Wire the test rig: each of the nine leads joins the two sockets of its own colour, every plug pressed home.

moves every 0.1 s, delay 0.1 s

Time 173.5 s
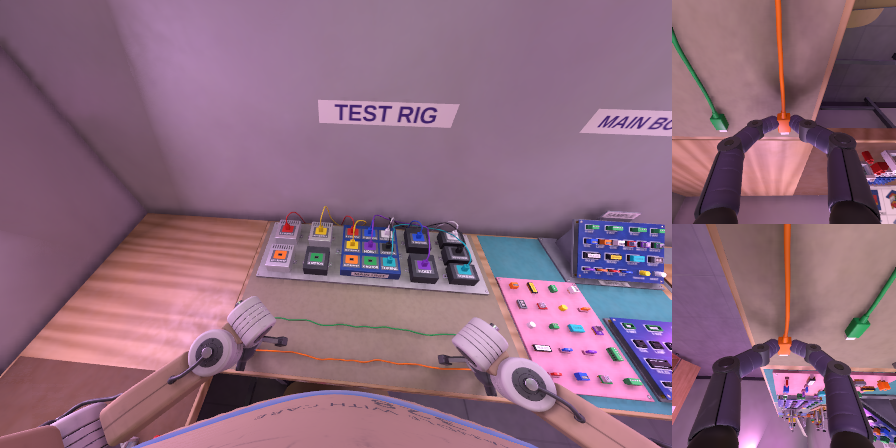C549 R594665273546589496510500600009t500487645i500514646e612601227 L443665285466594501499500400010t500513645i500487646e412609239 E500548

hold
L499499499
hold
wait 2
R500495506502501499500 L500496506503500499500
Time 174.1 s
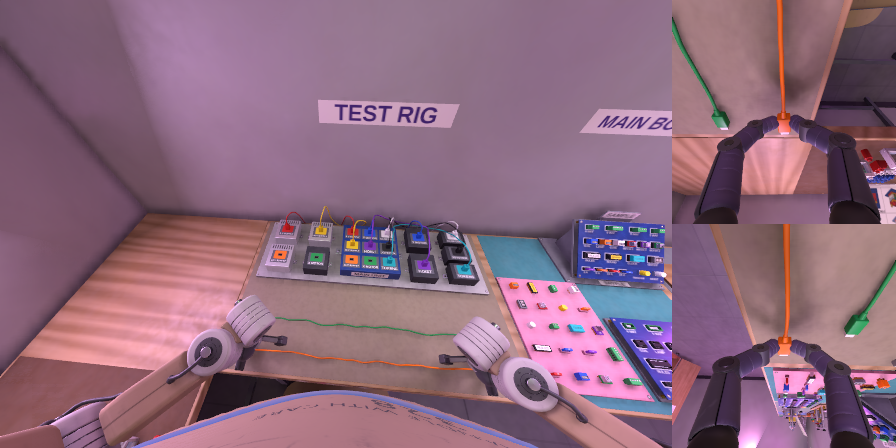C549 R594664273546588495510500600009t500487645i500514646e612601227 L443664285466594501499500400010t500513645i500487646e412609239 E500548

R500491515505501499500 L501492515506500499500
R502487527509501500500 L502487527510499499500
R503482536512502500500 L503482537514499498500
R503479542514503500500 L503479542516499498500
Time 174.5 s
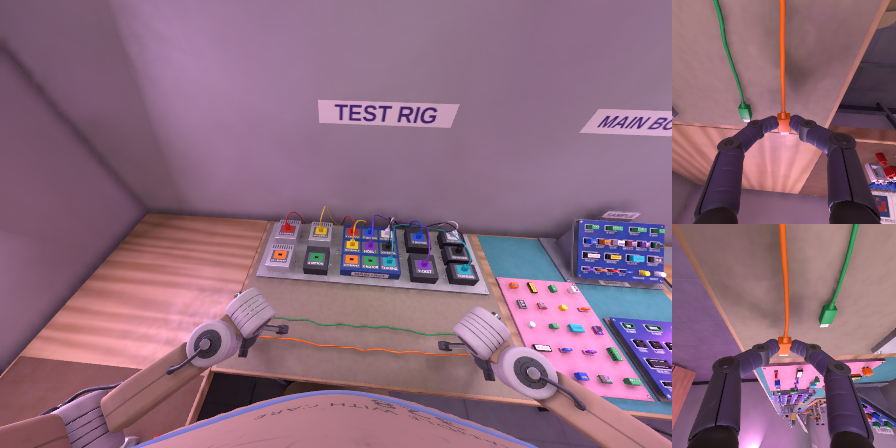C549 R595659285547588505512488599009t500487645i500514646e613600233 L444659296468594514500515401010t500513645i500487646e411608245 E500548

R503478544514502500500 L503479544517499498500
R504478545515502499500 L503478546517499498500
R504478545515503499500 L503478545517499498500
R504478544515503500500 L503479545517499498500
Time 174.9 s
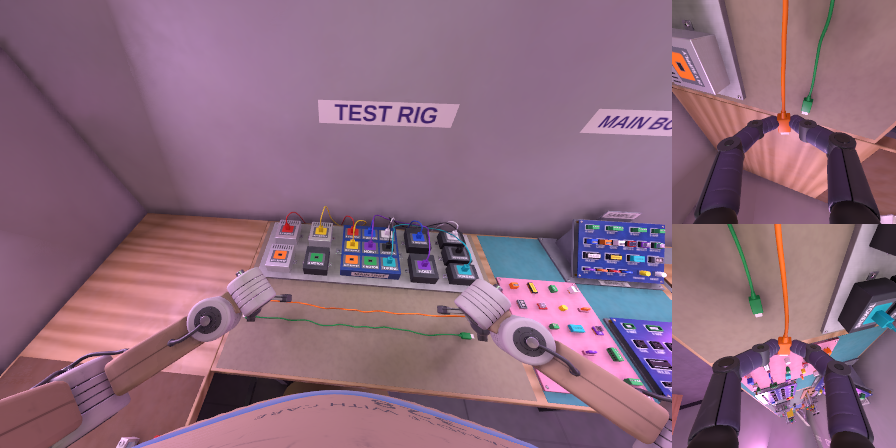C549 R597650305548585522516467593009t500487645i500514646e614598242 L445650317469588536502538408010t500513645i500487646e408603256 E500548

R503477545515503500500 L504478546518499497500
R502476544515503500500t500519491i500469482 L504477545517498496500t500478489i500532481
R501475543514503501500t500517492i500471484 L503476543516497495500t500475486i500537476
R499472541514505502500 L503472541516494492500t500471483i500542471
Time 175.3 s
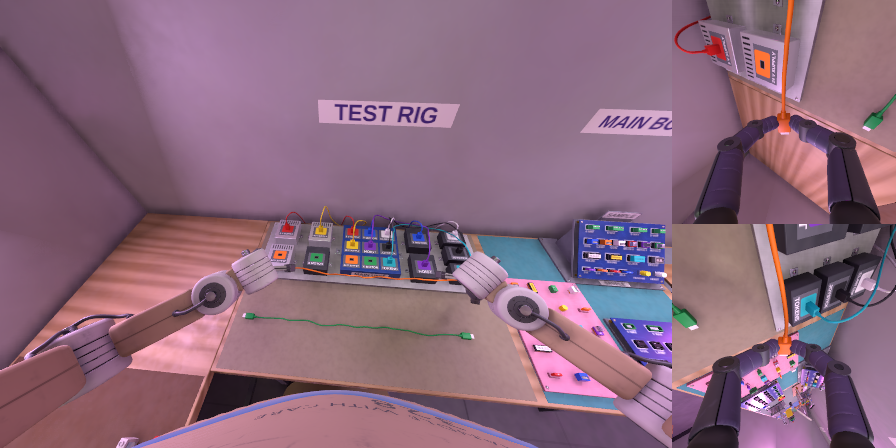C549 R598640325549579537521448583009t500487645i500514646e614595252 L447640337471578556508560421010t500513645i500487646e406596268 E500548

R495469539514506504500i500472485 L503469540515492489500t500468479i500545465
R493467539514506505500 L504468539514491487500t500465476i500549459
R492467538513507505500 L504467539514490486500t500468480i500545465
R492467537513508506500 L504467538514490486500t500466477i500549459
